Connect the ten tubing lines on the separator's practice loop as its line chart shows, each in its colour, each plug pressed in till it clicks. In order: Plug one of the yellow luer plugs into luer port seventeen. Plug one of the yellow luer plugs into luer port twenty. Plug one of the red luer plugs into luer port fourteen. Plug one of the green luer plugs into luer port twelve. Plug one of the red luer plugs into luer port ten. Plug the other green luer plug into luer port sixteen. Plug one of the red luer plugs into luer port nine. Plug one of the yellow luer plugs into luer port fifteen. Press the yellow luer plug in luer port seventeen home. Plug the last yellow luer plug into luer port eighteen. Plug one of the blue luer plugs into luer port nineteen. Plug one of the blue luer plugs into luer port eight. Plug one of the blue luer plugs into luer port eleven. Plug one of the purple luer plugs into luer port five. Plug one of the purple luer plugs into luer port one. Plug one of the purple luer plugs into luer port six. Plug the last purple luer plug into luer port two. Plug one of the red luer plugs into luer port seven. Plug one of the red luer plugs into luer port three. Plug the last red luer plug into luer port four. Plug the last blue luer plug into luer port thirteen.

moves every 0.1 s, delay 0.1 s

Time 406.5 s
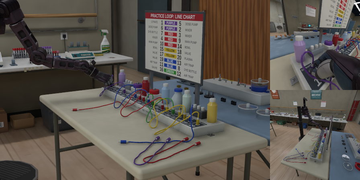C513 R461621794536579549587491451000t518533604i513551605m506537553r492536547l482535543e360575773

R499501502t495490501i500505500m499500507r500499506l500499506
Rt495490501r500499504
Rt498495500m500500503
Rt500499500r500500502
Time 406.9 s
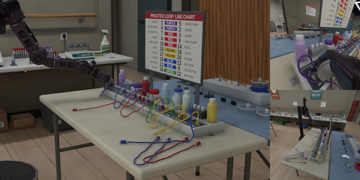C513 R461622794535580549587492451009t513524605i513555605m505537561r492534554l482533549e360575773

Rm500500501
Ri500499500
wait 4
R498500500
hold
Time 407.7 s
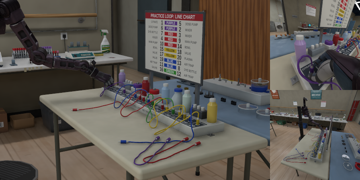C513 R461622794535580549587492451010t512523605i513555605m505537562r492534556l482533550e360574773

hold
hold
R500497502505503500500
R500495502509505500500
R500496502
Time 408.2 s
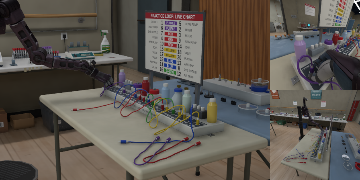C513 R461621795536578552586494449010t512523605i513555605m505537562r492534556l482533550e360575774

R499498501503502500500
hold
hold
hold
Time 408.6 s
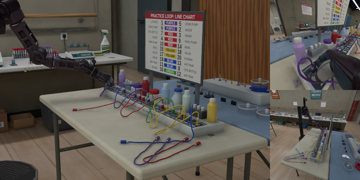C513 R461621795538575554584496446010t512523605i513555605m505537562r492534556l482533550e360574775

R500499501
hold
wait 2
Rt500505500i500495500
hold
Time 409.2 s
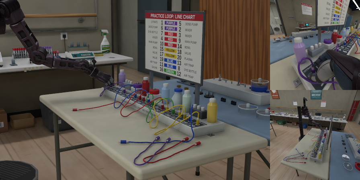C513 R462621795538575554584496446010t512523605i513555605m505537562r492534556l482533550e360574775

Rt500505500i500495500
Rt500505500i500495500
Rt500505500i500495500
Rt500504499i500496499
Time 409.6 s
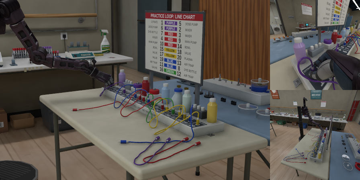C513 R462621795538575554584496446003t513528605i513550606m505537563r492534556l482533550e360574775

Rt501511496i502489496m500500498r500500498l500500498
Rt502518493i504482492m500500497
Rt502519492i504482491r500500497l501500498
Rt502520492i500480491m500500497l501500498
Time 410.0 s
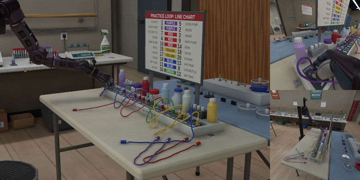C513 R462621795537575554584496447000t513529605i520547606m505537560r492534554l482533548e360574775

Rr500500498
Rt504520492i503482492m500500497r500500498l500500498
Rr500500498l500500498
hold
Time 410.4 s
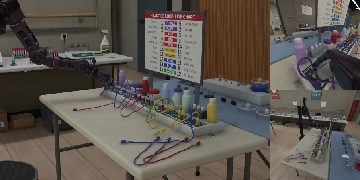C513 R462620795538575554584496447000t513529604i516548606m505537557r492534551l482533546e360574775

Ri499481491m500500498r500500498l500500498
hold
Rt505524490i500478489m500500498r500500498l500501499
R499500500501499499500t505529486i501473485m500501498r499501498l500501499
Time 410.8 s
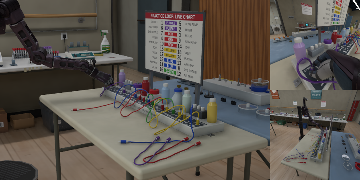C513 R462620795538575554584496447000t513530604i517547606m505537555r492534549l482533544e360574775

R499501499502499497500t506529486i503473485
R498502499504499496500t506529485l500501499
R497502499504500496500m500500499r500501499
R497502500503500498500
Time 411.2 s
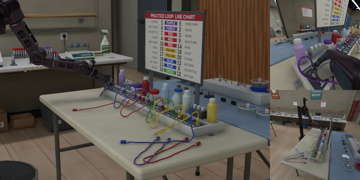C513 R462620795540572557585495447000t514530604i513548605m505538553r491535548l482535543e360575773

R497503500502500499500
R498504500
R498505501
R498506502
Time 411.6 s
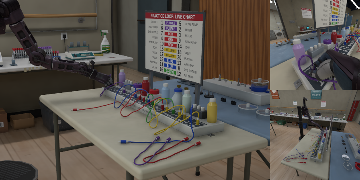C513 R462621795542569559585494447000t515531604i513548605m505538553r492535547l482535543e359576771

R497507503t503528486r500501500
R497507503
R498508503
R498508502
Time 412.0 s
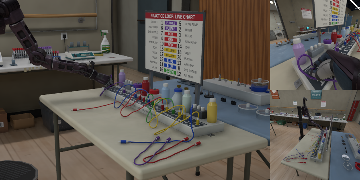C513 R462621795542569559584494447000t515531604i513549606m505538553r492536547l482535543e359575771

R497508501t501528486i506471484
R496508501
R495508501
R495509502
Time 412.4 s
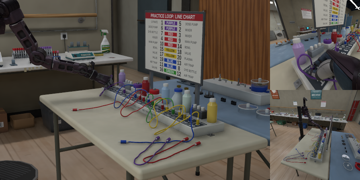C513 R462622795542569559584494447000t516531604i514548606m505538553r492536547l482535543e360575771

R496509503
R497510503
hold
hold
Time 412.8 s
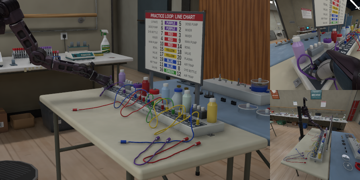C513 R462623795542569559584494447000t516531604i514548606m505538553r492536547l482535543e360575771

hold
R497503502
R497501502t500520491i504479490m500500502r500499501l500500501
R497501502t498503498i501495497m500499506r500497503l501499505
R497500502t498492500i500507499r500498507l500499504
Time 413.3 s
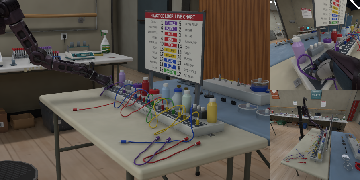C513 R462623795542569559585494447000t515531604i513549606m505538553r492536547l482535543e360575771

R496498500t498489501i500508500m500499507l501498505
R494492496t498489501i499508500r500500504l500499503
R490482490t499495500i499504500
R484471485500499499500t500499500i500501500r500500501l500500501
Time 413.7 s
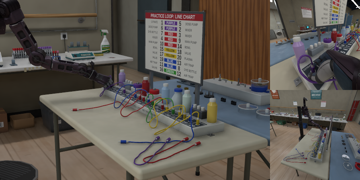C513 R461622795541570559585495447012t513522604i513557605m505536561r492534554l482533549e358576771

R479464484498498497500i500499500l500500501
R476461485496497494500
R476463488492494488500
R477467490488491483500
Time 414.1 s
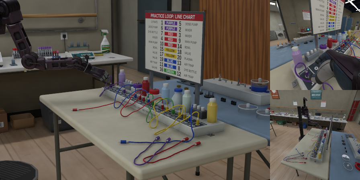C513 R453609788543570558585490449014t513521604i513558605m505536562r492534555l482533550e347580767

R479471492486490480500
R480473494486489478500
R482477497488489479500
R484481498490489482500
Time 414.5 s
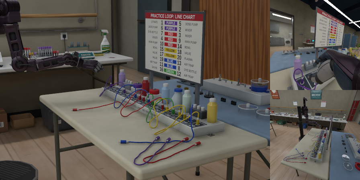C513 R445597784553567551585461464014t513521604i513558605m505536562r492534555l482533550e337583756

R489486499493492487500
R494492499496495492500
hold
hold
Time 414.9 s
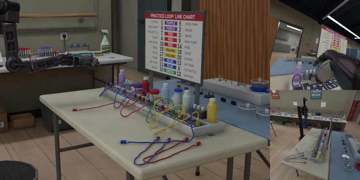C513 R441591783560562551579442478014t513521604i513558605m505536562r492534555l482533550e333583746

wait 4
R500500501
hold
hold
hold
B499499500
B498496500
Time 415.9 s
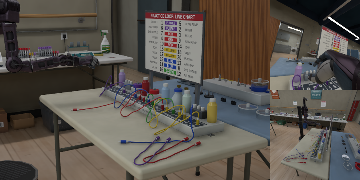C513 R441591784560562551578442479014t513521604i513558605m505536562r492534555l482533550e333583745

B495491500
B492486500
B489481500
B487476500
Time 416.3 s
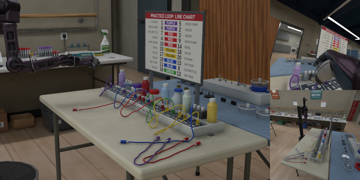C513 R443591781560562551578442479014t513521604i513558605m505536562r492534555l482533550e335583742

B484472500
B482468501
R499500500 B479463501
B477459500
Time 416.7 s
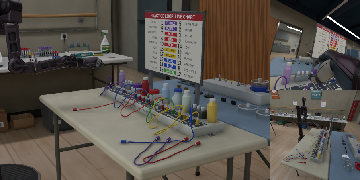C513 R449591770560562551578442479014t513521604i513558605m505536562r492534555l482533550e342583731

B474456500
B472452500
B471448501
B469445501
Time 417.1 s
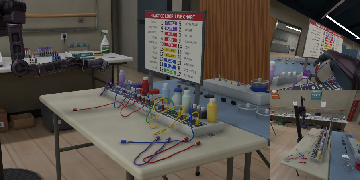C513 R460591751560562551578442479014t513521604i513558605m505536562r492534555l482533550e352583712

B467443501
B466441500
B465438500
B464435500
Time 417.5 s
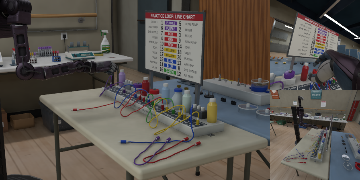C513 R473591728560562551579442479014t513521604i513558605m505536562r492534555l482533550e365583689

B463434501
B462433501
B462433501
B461432500
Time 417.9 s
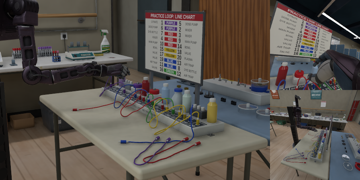C513 R489591701559562551579442479014t513521604i513558605m505536562r492534555l482533550e381583662

B460431500
B461432501
B463434501
B462433501
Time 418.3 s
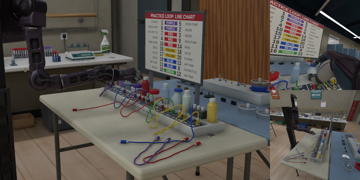C513 R505591673559562552579442479014t513521604i513558605m505536562r492534555l482533550e397583634

B463435500
B464436500
B466439500
B466441501
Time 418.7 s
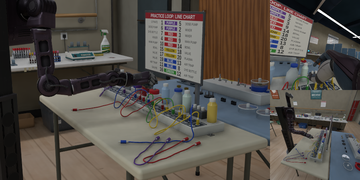C513 R521591647559562552579442479014t513521604i513558605m505536562r492534555l482533550e413583608

B468444501
B469446501
B472450500
B473454500
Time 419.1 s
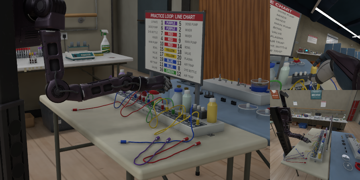C513 R534591624559562552579442479014t513521604i513558605m505536562r492534555l482533550e427583584

B476458500
B478461501
B481465501
B482469500
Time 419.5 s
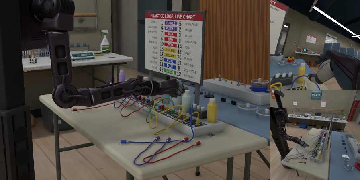C513 R545591606559562552579442479014t513521604i513558605m505536562r492534555l482533550e437583566

B485475500
B488479500
B491484500
B493488500
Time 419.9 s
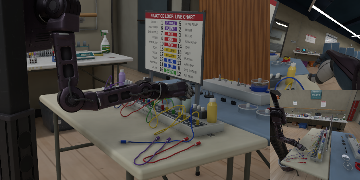C513 R551591594559562552579442479014t513521604i513558605m505536562r492534555l482533550e444583555

B496493500
hold
hold
hold
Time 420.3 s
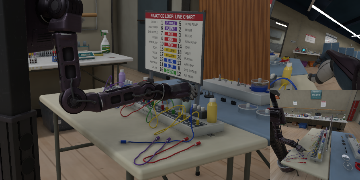C513 R553591591559562552579442479014t513521604i513558605m505536562r492534555l482533550e446583552

hold
hold
hold
hold
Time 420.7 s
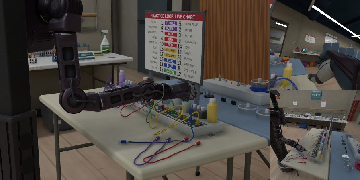C513 R553591591559562552579442479014t513521604i513558605m505536562r492534555l482533550e446583552

R497500501499499499500
R495500502497498497500
R498500503490495491500
R503501505484492484500
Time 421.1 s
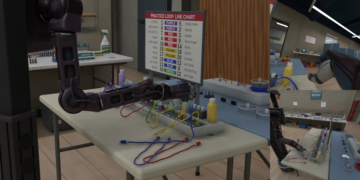C513 R552591592560562551578440481014t513521604i513558605m505536562r492534555l482533550e445583551

R506502505480489480500
R505503505479487479500
R502504504478485479500
R499506503479484479500
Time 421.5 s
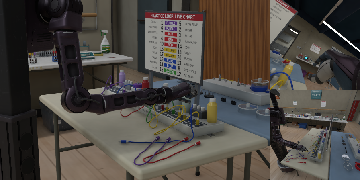C513 R554592593568558545562422508014t513521604i513558605m505536562r492534555l482533550e450581544

R495508501480483480500
R493509500480483480500
R490510499480482481500
R488511499480481481500
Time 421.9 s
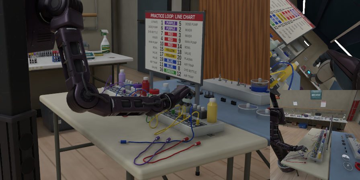C513 R553594594573550545532415542014t513521604i513558605m505536562r492534555l482533550e458576533

R486512498481480482500
R484513497481479482500
R482513496482478484500
R481513496482477484500
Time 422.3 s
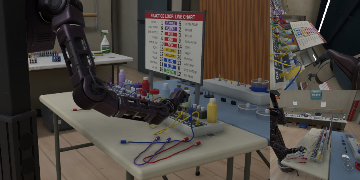C513 R548599593573544552496426568014t513521604i513558605m505536562r492534555l482533550e464570526

R479514495481476485500
R477516495481475486500
R474517494482475488500
R471518494482474489500
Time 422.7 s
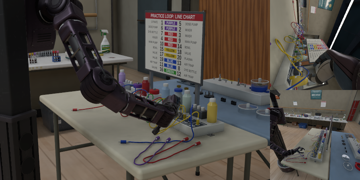C513 R540605591563544563459450576014t513521604i513558605m505536562r492534555l482533550e472563520

R469519493482474491500
R468520493482474492500
R469523495482473493500
R473526497483474495500
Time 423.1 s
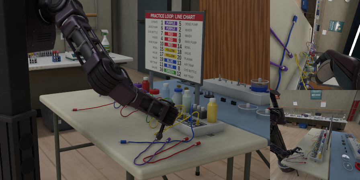C513 R528613588546553571429475565014t513521604i513558605m505536562r492534555l482533550e478556516

R481527500487480497500
R488525502491487499500
R493518503495493499500
R497510502
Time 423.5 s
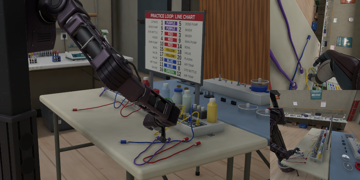C513 R519623587529564571412489546014t513521604i513558605m505536562r492534555l482533550e484554520

hold
hold
hold
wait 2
R501501506499500500500
